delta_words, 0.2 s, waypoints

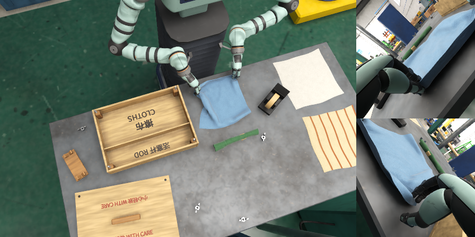R 88 1218 551, 6 100 -7, 64 -9 -76, 32, tips 13 17 105, 18 61 105, 3 62 105. L 294 1220 623, 4 94 -34, -9 35 93, 0, tips 12 -36 106, 19 -43 106, 2 -41 106. Base. Camera 2091, 1 95 31, 100 -1 0

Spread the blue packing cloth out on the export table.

R left 1 up 3 tipaway 1 cw 1 open 1t500500499m500500500 L right 0t502486496i498512496m501505498 B500500500
